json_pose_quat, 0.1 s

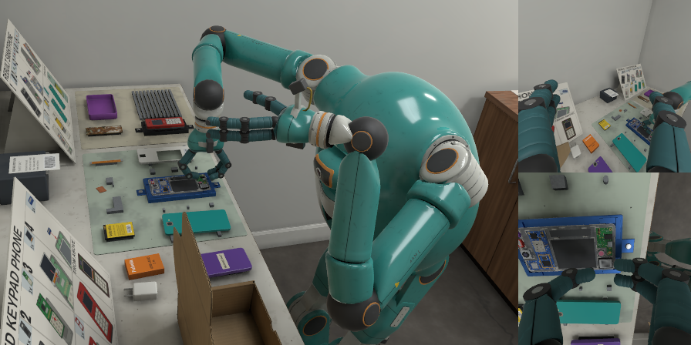R 364 -254 42, 1 1 -100, -99 17 -1, 23, tips 0 -21 129, 12 20 131, -12 20 131. L 460 61 402, 63 -78 -7, -78 -63 1, 126, tips 0 75 145, 12 -74 147, -12 -74 147. Base. Camera 876 842 846, -44 -72 -54, -88 47 10
{"right": {"position": [0.364, -0.254, 0.042], "rotation": [0.005, -0.644, 0.765, -0.001], "gripper": 0.023, "thumb": [0.000, -0.021, 0.129], "index": [0.012, 0.020, 0.131], "middle": [-0.012, 0.020, 0.131]}, "left": {"position": [0.460, 0.061, 0.402], "rotation": [0.296, 0.661, -0.313, 0.614], "gripper": 0.126, "thumb": [0.000, 0.075, 0.145], "index": [0.012, -0.074, 0.147], "middle": [-0.012, -0.074, 0.147]}, "base": [0.000, 0.000, 0.000]}

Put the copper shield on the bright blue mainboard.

{"right": {"position": [0.385, -0.263, 0.050], "rotation": [0.015, -0.603, 0.797, -0.010], "gripper": 0.024, "thumb": [0.000, -0.020, 0.130]}}
